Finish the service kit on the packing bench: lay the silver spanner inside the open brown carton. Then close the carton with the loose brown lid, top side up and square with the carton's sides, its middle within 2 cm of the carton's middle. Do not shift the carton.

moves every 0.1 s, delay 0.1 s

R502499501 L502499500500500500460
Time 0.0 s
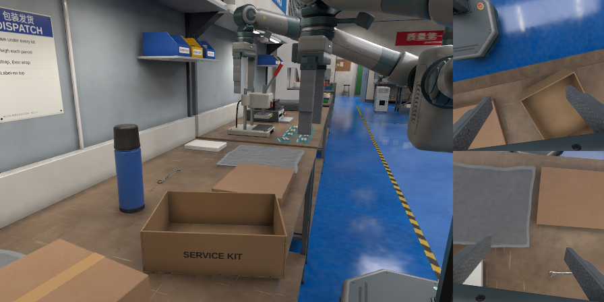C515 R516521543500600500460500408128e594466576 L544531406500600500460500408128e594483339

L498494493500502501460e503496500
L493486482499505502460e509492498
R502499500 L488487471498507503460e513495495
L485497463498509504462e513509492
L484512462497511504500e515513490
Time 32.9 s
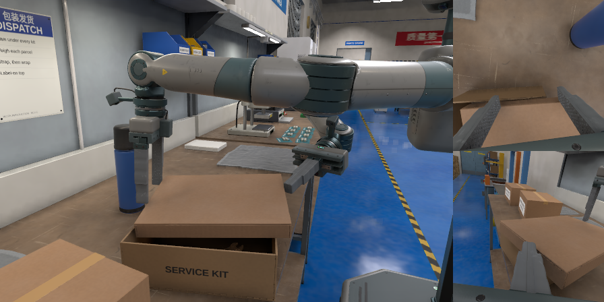C515 R534564405436526428425500566000e581523535 L457568408494600499506502600100e543507386

L501504503508506499500
L503506502511503499500
L503507502510501499500
L504505501508498499500
L505503500504497499500
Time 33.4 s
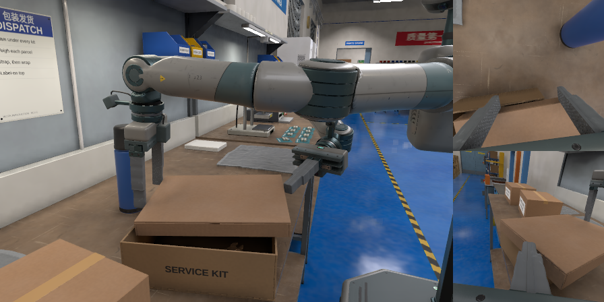C515 R534564405436526428425500566000e581522535 L457570409494599511511490599100e544509385

L506501499501496499500
L506500499500496499500
hold
hold
L504498501
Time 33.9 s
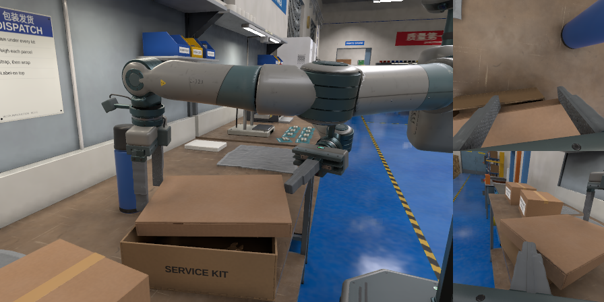C515 R535564405436526428425500566000e581522535 L457571408495599513507488599101e545510383

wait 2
R499499502 L504496502498499500500
L504495503497499502500
R499500503 L503493503496499502500
R498500503 L503492503496499503500e500495498
R498501503500501500500 L503492504496499502500e500494500
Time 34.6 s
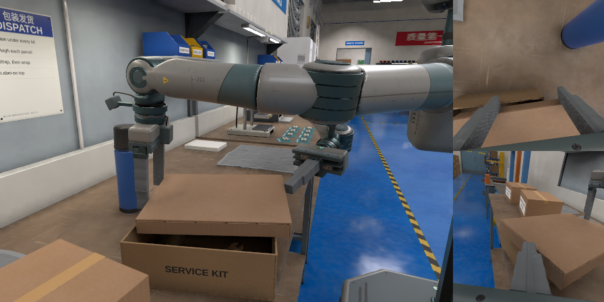C515 R535565405436526428425500566000e581522535 L457570409492599510508491599101e546509382

R498500503 L503493504496499502500
R495500503500502501500 L501495505497500501500
R492500502500503501500e501508496 L498497506498501501500
R490500501499504501500e502513495 L496499508499501500500
R490499500e503517497 L495500508500501500500
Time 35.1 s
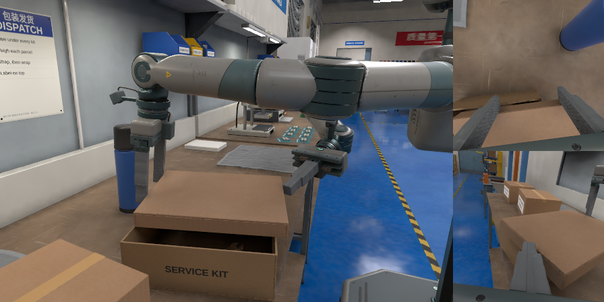C515 R534566405435526429426500567000e581523535 L456569410490599506510495599101e546507382

R492499501e503515498 L497499506500501499500
R495499501500502501500
R497498501
hold
hold
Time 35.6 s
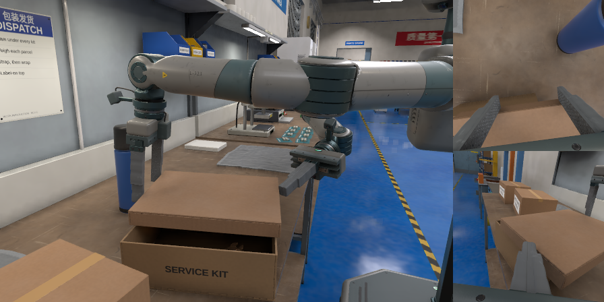C515 R532566405433526431428500570000e582528534 L454569412490599506512495599101e544507385

hold
R498500500497500500500 L503502500498499500500
R498503499495500500500 L503505499495499500500
R498506498493500501500 L503507497493499500500
R498507498492500501500 L503508497492499500500
R498508498492500502500 L503508496492498500500
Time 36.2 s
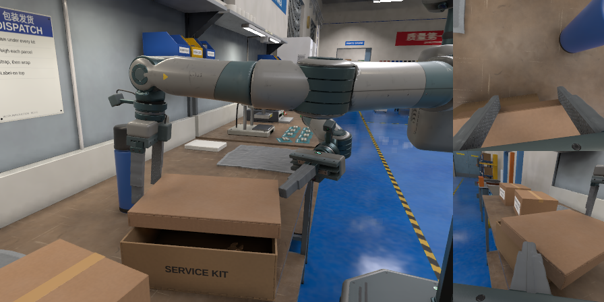C515 R531567404433524430428503569000e583532535 L454571411489599502513499599101e544508386

R498508498492500501500 L504509496492498500500
R498509498492501501500 L503509495492498500500
R498509498491501501500 L503509495492499500500
R498508498492501501500 L503509495492499500500
R499507498492500502500 L504508496493498500500
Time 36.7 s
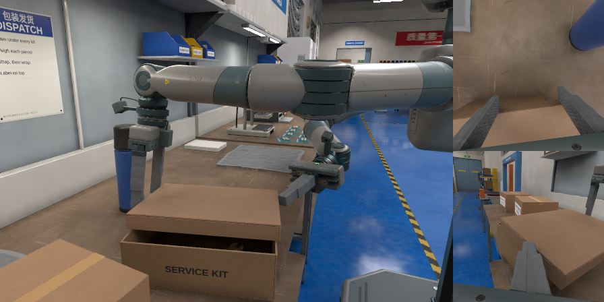C515 R531571403433516428428510569000e587545535 L454575409489599492512510599101e543509388

L504505498495498500500
R499502500497500501500
R498499501
hold
hold
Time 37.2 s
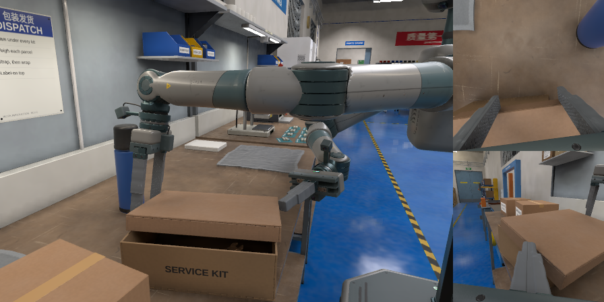C515 R531574402433510427428514568000e591553534 L454577408488598485512516598101e542509389

R502499501 L501499500
R505499501 L498499501
R510499500 L495498501
R513497499 L494495502
R511491500 L497483499500497500500
R508483501 L502470495501493500500
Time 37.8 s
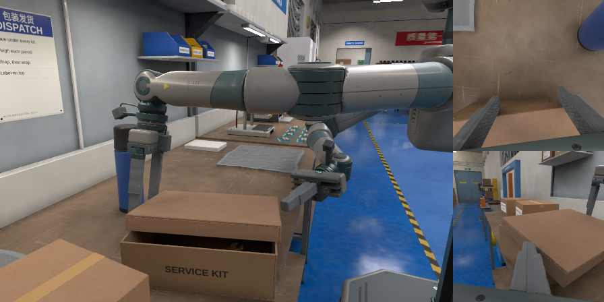C515 R533574402432510427428514568000e591554535 L453577408489598485511516598100e541509391

R504474506 L512459482503482500500
R503469511500499501500 L523456468505471499500
R502471521500498501500 L532463454507463498500
R502478531 L538474445508459497500e521491460
R498487538500498501500 L541484441508458497500e526495455
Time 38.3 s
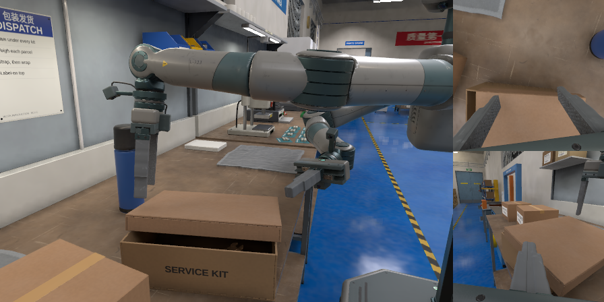C515 R535565405433510426428513568000e588547538 L457564400493599487485511598100e544504385

R493495542500498501500 L542489440508457497500
R486501540500497502500 L542492439508457497500
R479503538 L542494439508457497500
R473504534500497502500 L541499439508457497500
R469504532 L540507441508457497500
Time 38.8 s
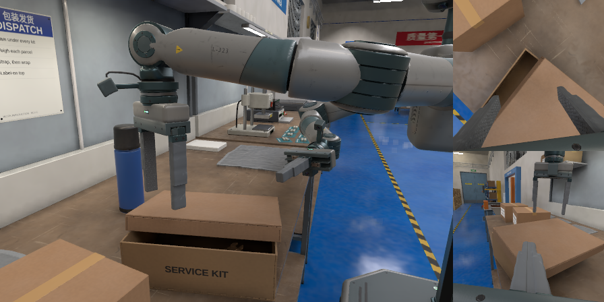C515 R531563420435509425425512566000e587545554 L473559376501600498433503574100e556503366

R466504529500497501500 L535523448508457497500
R465504528 L529538458508459497500
R464504527500498501500 L520550471507466498500
R464504526499498501500 L512554483505474498500
R465504524500498502500 L507548493503484499500
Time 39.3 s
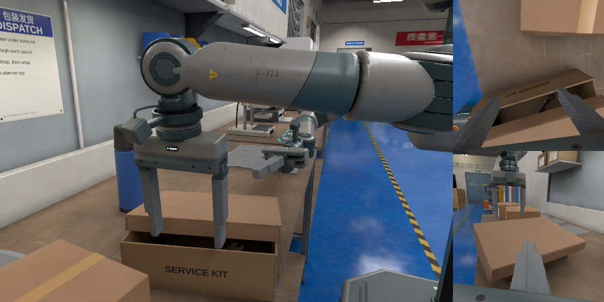C515 R517565432438508422423511563000e589546563 L486570357503599511403500526100e570508352

R467504523500498501500 L504539499
R471504521500498501500 L503524505
R475503518 L504512511
R479502515500499501500 L505504516500499501500
R483501512 L508500519
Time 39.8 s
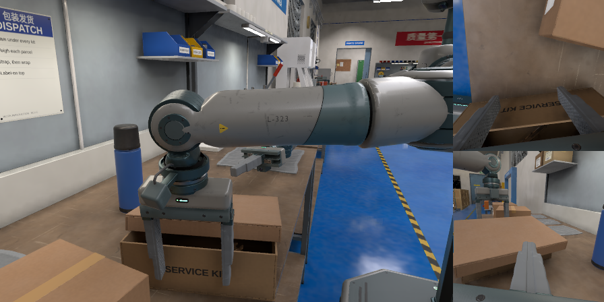C515 R504567440440507420421510561000e591550564 L488585356502599514401500512100e572512350

R490500508 L510498519500498500500
L511498518500497500500
L511498518500497500500
L511498518500497500500
L510498517500497500500
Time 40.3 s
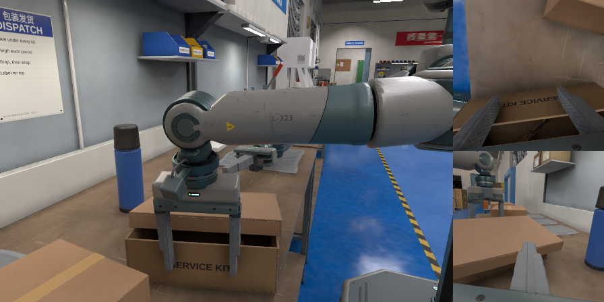C515 R499568443440507420421510560000e592552563 L491585363501599513400500509100e575512348

L510498517501497500500
L509499515501497500500
L508498513
R501498500 L505498509
hold
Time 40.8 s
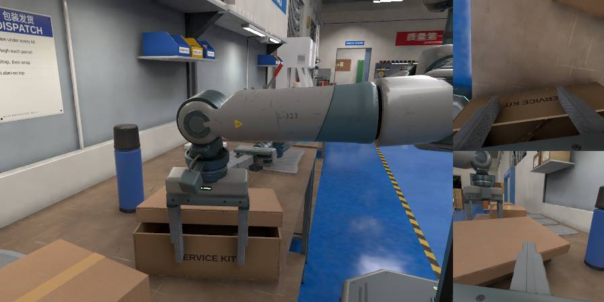C515 R499568443440507420421510560000e592552564 L494585369501599514400500505100e578511346

hold
L502499501
hold
hold
R499501501499500501500 L501490495
R496504501498500501500 L501480490
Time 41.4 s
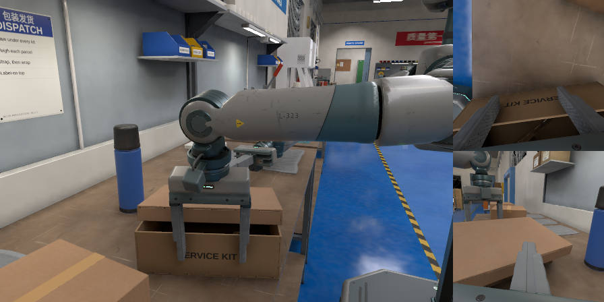C515 R499568443440507420421510560000e592552563 L494585370501599514400500505100e578511346

R494507500498500501500 L500468489
R494508500498500501500 L501461494499500500500
R495510500498500502500e506514488 L501461501494500500500e495491504
R498511499e511526482 L500467506489500501500
R498511499498501502500e511525482 L499479512485500501500
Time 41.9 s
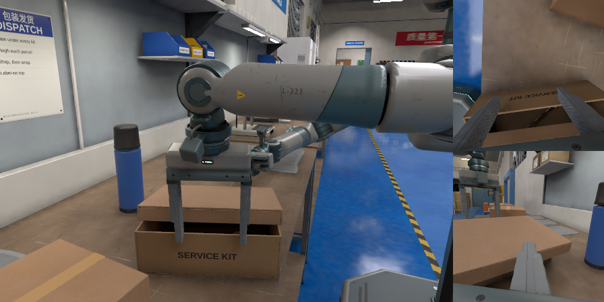C515 R496571443440505420420510560000e595559560 L494573368501599511400500505100e578509345

R499514499 L498491517482500501500
R500515499 L498500520481500501500
R501512498 L498504521480500501500
R501509499 L499504519482500501500
R501506498 L499503517485500501500
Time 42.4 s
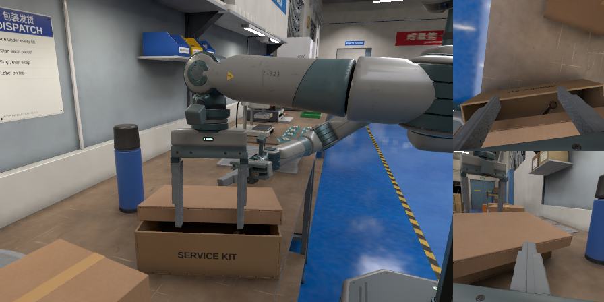C515 R496576442440503420421510560000e598567555 L493571374500599486400500504100e573508349

R501503495 L500502514
R501500491 L501502513
R501498490 L502501512
R501497490 L502501510
L502500507
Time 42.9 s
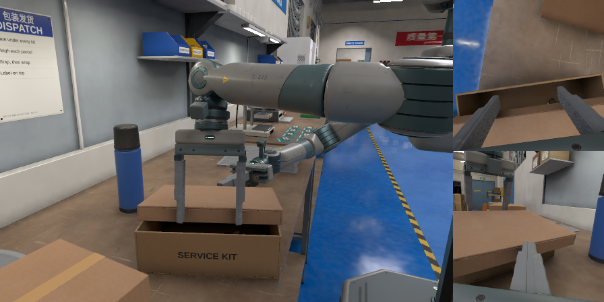C515 R496578439440502420421510560000e599568551 L493572380499597476400500504100e568509354

R501497496
L501499504500500500500
hold
hold
hold
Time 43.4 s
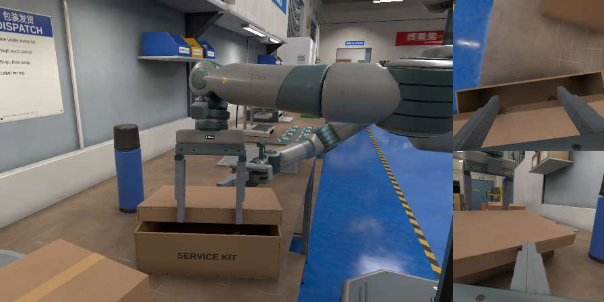C515 R495578439439503421421510561000e599568550 L493572380499597475400500504100e567509354

hold
R503493496 L502495503
R503488496500499500500 L502491502
R503481493502499500500 L501489499503500500500
R503476488504499500500 L501489495506501500500
R502476482507499500500 L501492489508501500500
R503478477508499500500 L501496484509501500500
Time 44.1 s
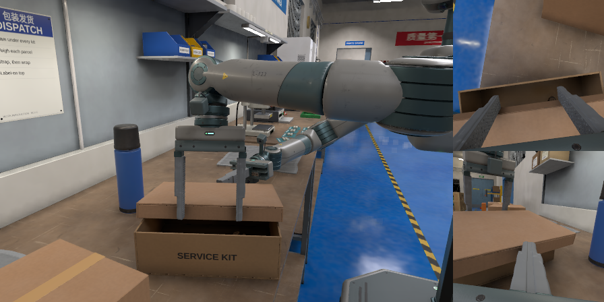C515 R495574438439504421421509561000e596563553 L493570379499597477400500504100e568509353

R503481474509499500500 L501500481509500500500
R503484473509499500500 L501502480509500500500
R502486474508499500500 L500502481509500500500
R502488476507499500500 L501502483508501500500
R502491482 L500501489
